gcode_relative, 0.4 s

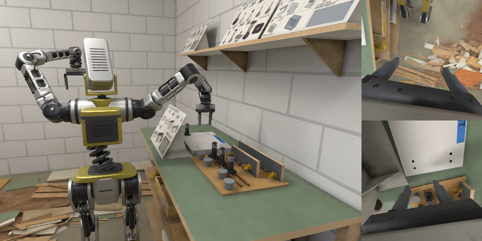R 148 -602 1029, -2 2 -100, -3 -100 -1, 58. L 374 153 1246, 0 0 -100, 0 100 0, 110. Base. Camera -1195 -59 1371, 94 -27 -22, -27 -96 1

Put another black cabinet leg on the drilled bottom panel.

M100 (base) -107.8 -0.1 0.3
